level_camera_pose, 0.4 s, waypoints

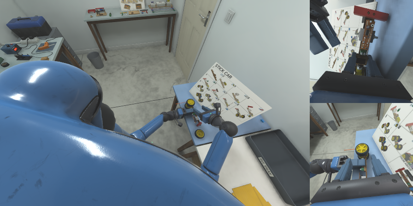R 302 629 320, -26 57 78, 95 0 31, 57. L 290 718 346, 98 0 20, 0 100 1, 32. Base. Camera 1556, 0 86 51, 100 0 0
R575657330474557578595500531057 L572679337598500520500600501032 B500500500

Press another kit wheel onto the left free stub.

R580668302500562578600501500093 L570675339598500520500600500000
